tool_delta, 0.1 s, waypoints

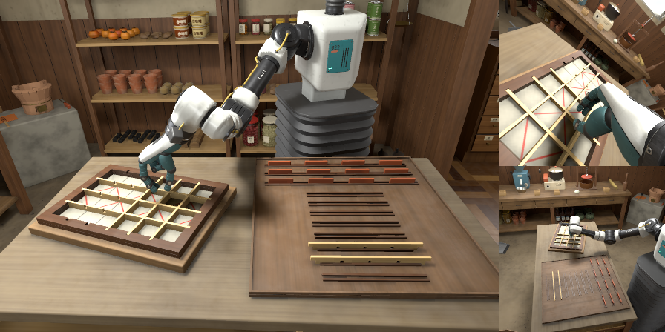R -229 455 705, 2 100 -4, -100 2 8, 16, tips 15 32 124, 20 62 125, 4 62 125, -9 38 59, -21 38 55. Base. Camera 531, -1 50 87, 100 3 0

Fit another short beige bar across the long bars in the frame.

R514449503501499478501t500500500i499500499m500501500r500500500l501500500 B500500500
